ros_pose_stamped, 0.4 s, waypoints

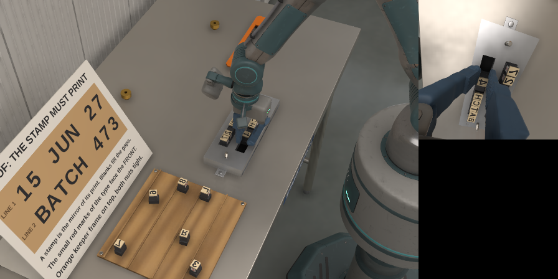R 452 -45 40, 1 -1 -100, 94 -34 1, 17. Base. Camera 446 913 1129, 6 -65 -76, -100 -10 0
pose: {position: {x: 0.4523, y: -0.0453, z: 0.0395}, orientation: {x: 0.817, y: 0.576, z: 0.000, w: 0.007}}
gripper: {position: 0.0171}
base: {forward: 0.0000, left: 0.0000, turn_left: 0.000}

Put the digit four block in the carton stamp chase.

pose: {position: {x: 0.4529, y: -0.0453, z: 0.0385}, orientation: {x: 0.817, y: 0.576, z: 0.000, w: 0.007}}
gripper: {position: 0.0321}
base: {forward: 0.0002, left: 0.0001, turn_left: 0.000}
